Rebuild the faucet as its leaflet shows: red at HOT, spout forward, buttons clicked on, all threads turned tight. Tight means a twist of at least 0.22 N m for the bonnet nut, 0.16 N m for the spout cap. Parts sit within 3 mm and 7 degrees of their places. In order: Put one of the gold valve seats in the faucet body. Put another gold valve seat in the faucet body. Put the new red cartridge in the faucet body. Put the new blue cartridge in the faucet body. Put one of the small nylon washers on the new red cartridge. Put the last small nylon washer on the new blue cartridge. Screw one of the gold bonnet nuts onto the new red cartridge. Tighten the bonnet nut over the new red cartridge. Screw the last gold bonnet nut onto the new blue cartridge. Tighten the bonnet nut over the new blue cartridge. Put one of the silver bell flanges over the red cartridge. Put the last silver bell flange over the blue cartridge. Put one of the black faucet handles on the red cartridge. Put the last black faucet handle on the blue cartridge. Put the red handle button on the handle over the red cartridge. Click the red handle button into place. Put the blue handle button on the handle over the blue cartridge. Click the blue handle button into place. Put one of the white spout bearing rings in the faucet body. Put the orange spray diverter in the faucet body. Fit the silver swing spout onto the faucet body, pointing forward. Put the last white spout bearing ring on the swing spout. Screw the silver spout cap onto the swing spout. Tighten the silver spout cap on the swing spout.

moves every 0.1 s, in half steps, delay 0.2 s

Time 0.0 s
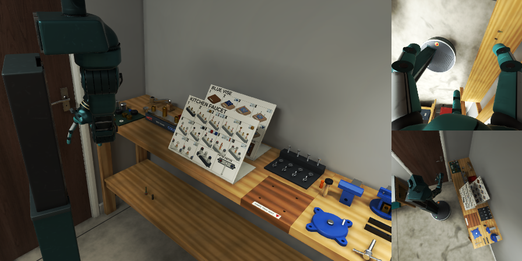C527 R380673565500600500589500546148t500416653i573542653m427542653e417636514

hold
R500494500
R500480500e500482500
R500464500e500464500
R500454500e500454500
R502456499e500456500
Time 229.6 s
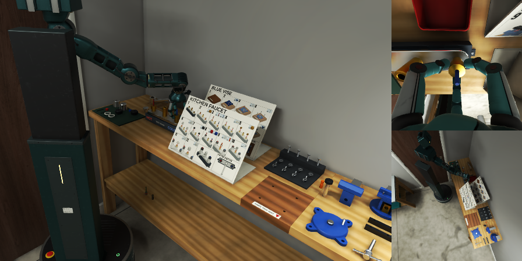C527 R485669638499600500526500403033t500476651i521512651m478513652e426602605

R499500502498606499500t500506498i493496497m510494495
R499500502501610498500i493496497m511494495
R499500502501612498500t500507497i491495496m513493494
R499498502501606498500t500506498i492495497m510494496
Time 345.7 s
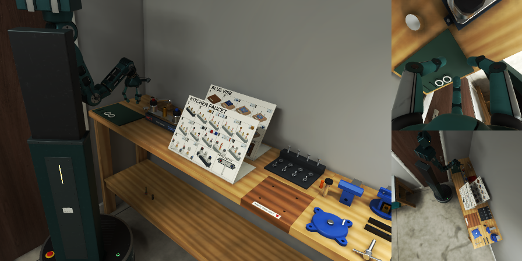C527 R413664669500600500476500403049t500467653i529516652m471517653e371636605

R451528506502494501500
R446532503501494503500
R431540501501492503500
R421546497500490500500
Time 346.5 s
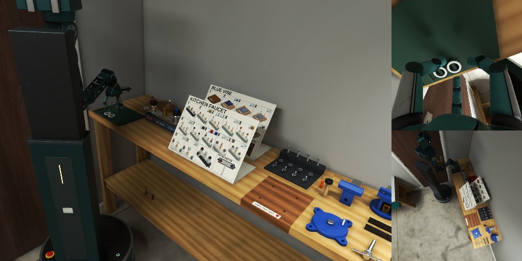C527 R384680671500600499488500401050t500467653i529516652m471517653e360638593

R498512499
R500508500
R500504500
R500502500
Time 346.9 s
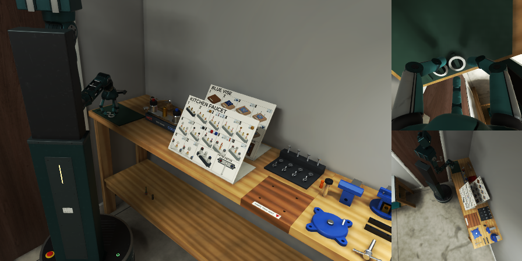C527 R382684671500600500489500401050t500467653i529516652m471517653e359638591

hold
hold
hold
hold
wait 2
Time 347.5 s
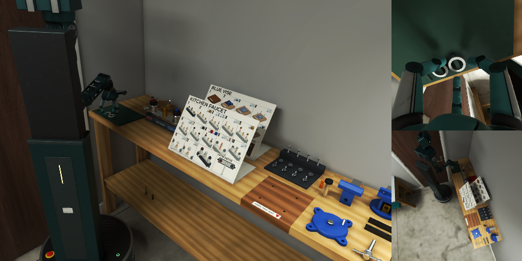C527 R382684670500600500489500401050t500467653i529516652m471517653e359638591

R502510501500498500500
R503520499
R501522498500498500500
R498516499
R500508500
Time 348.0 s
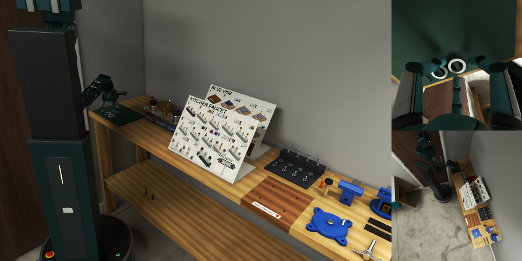C527 R382687670500600500490500401050t500467653i529516652m471517653e359638591

hold
hold
Rt500504500i498499500m503498500
Rt500506500i496498500m505497500
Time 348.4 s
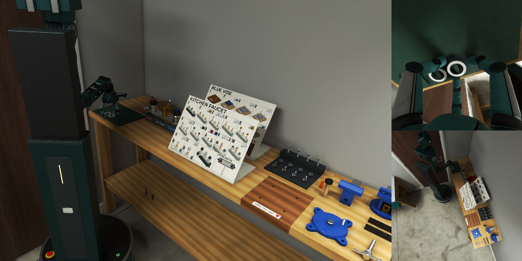C527 R382688670500600500490500400050t500467653i529516652m471517653e359638591

Rt500506500
Rt500506500i496498500m501499500
R500502500t500506499i496498500
Rt500506499i496498500
Rt500501500i496498500
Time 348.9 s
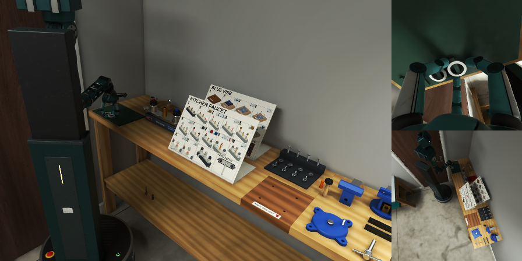C527 R382688670500600500490500400039t500475653i524514652m474515653e359638591

Rt500503499i496498498m506497498
Rt500506497i492496496m510494496
Rt500508497i491495496m512493496
Rt500506498i493496498m509495497
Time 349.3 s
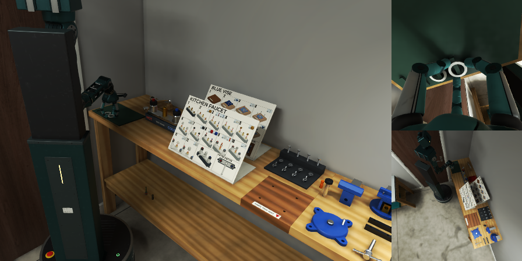C527 R382688670500600500490500400037t500477653i523513652m474515653e359638591

hold
Ri493496497
hold
hold
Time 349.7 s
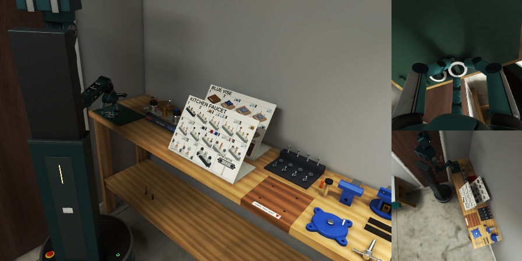C527 R382688670500600500490500400035t500477652i522513652m475515652e359638591

R500492500
R502484501
R502472501
R504466500
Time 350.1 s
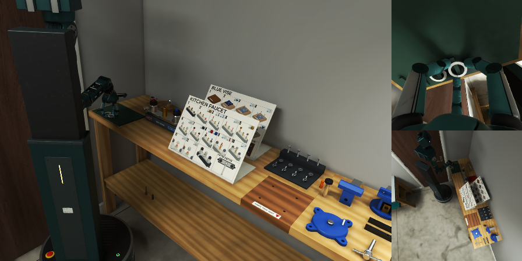C527 R382687670500600500490500400035t500477652i522513652m475515652e359638591

R521462501
R543462504498504499500
R565458506498506499500
R579454506500508500500
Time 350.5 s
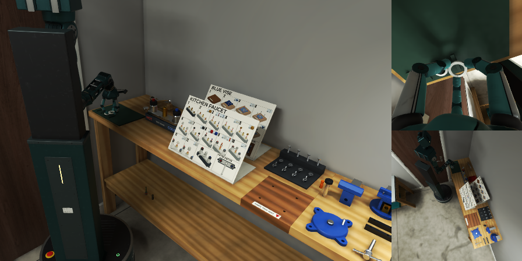C527 R385680671500600500490500400035t500477652i522513652m475515652e360638594

R577458502500506500500
R565464499500504500500
R552470497500504500500
R547472497498504499500
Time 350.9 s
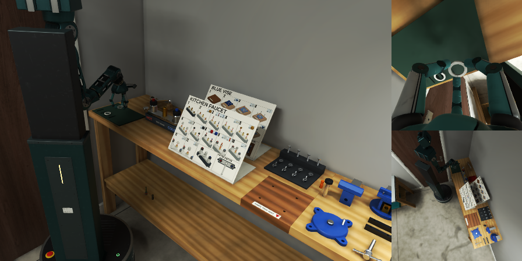C527 R400671671500600500485500401035t500477652i522513652m475515652e366637602

R558466495498504499500
R574458493500504500500
R585452486500506500500
R590450482
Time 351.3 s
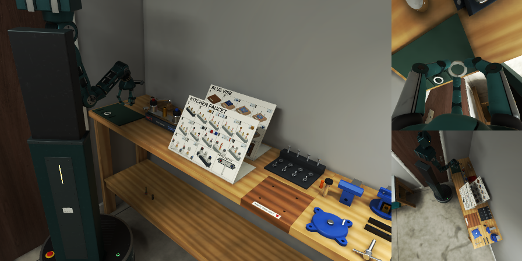C527 R412664670500600500482500402035t500477652i522513652m475515652e374635607

R592452476498504499500
R592458471498504499500
R594472465500504500500
R594490461
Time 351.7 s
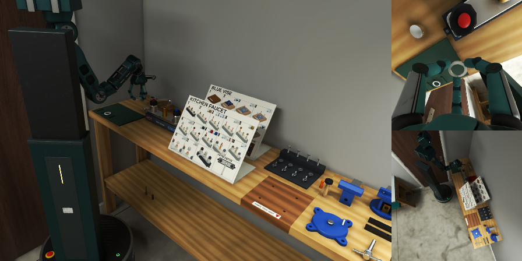C527 R431654666500600500479500402035t500477652i522513652m475515652e387630612

R597506460
R596516464
R586522474
R572522484t500507497i492496497m509494497
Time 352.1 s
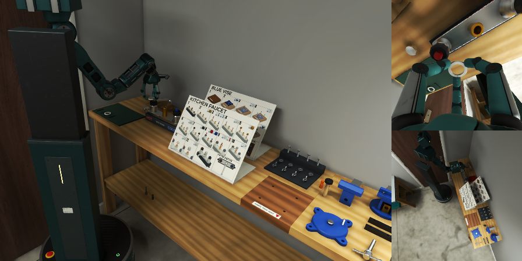C527 R452653658500600500478500402035t500477652i522513652m475515652e399625611

R546522491t500508497i491495497m510494497
R522522495t500509496i490494496m511493496
R507514497t500507497i491495497m509494497
R500504500501498498500t500506497i493496497m508495497
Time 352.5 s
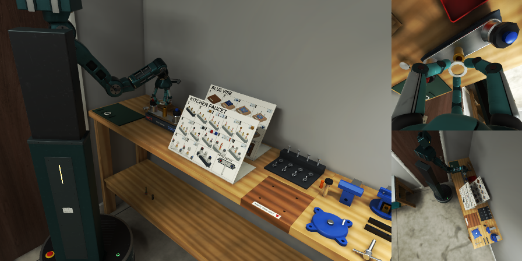C527 R465658655499600500478500402035t500477652i522513652m475515652e405621611

Rt500506498m508495497
R500500500500500500500
Rt500506498
hold
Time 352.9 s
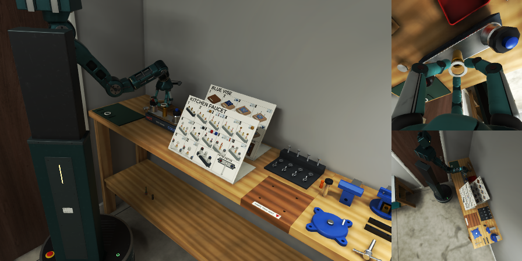C527 R465659655500600500479500402035t500477652i523513652m475515652e404621610

hold
hold
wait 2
R502504501
R505508503
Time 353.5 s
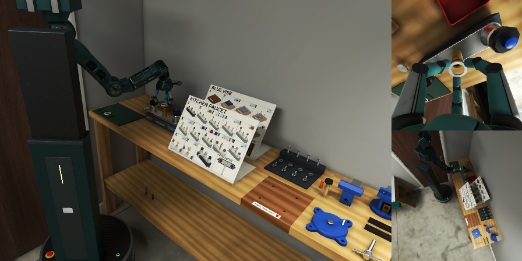C527 R465659655500600500478500402035t500477652i523513652m475515652e404621610

R505508503
R505508503
R503510502
R502512501
